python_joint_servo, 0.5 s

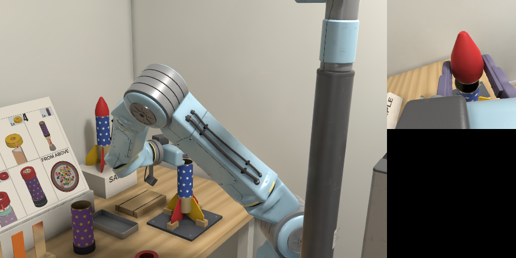R joints -48 41 -54 120 -80 80 116, 449 -126 228, -18 -98 -9, -98 18 -1, 44. Torso joints 455. Camera -258 825 660, 54 -78 -30, -82 -57 1
arm.servo_j([-0.837, 0.710, -0.939, 2.102, -1.399, 1.390, 2.016])
arm.gripper.move(0.044)
torso.move(0.455)

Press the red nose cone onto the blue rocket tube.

arm.servo_j([-0.811, 0.760, -0.902, 2.102, -1.377, 1.368, 2.062])
arm.gripper.move(0.041)
